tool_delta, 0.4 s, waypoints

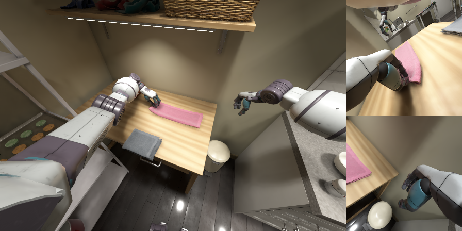R 419 524 522, -1 100 -1, 0 1 100, 37, tips 21 29 153, 30 87 155, 6 87 155. L -153 660 709, 23 97 -8, -91 25 33, 0, tips 23 -50 151, 30 -71 154, 6 -68 153. Base. Head 12 48. Camera 1506, 0 74 67, 100 0 0

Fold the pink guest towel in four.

R500500500500500500501t500500500i500500500m500500500 L502487470493500500500t502478491i500518493m500506497 B500500500
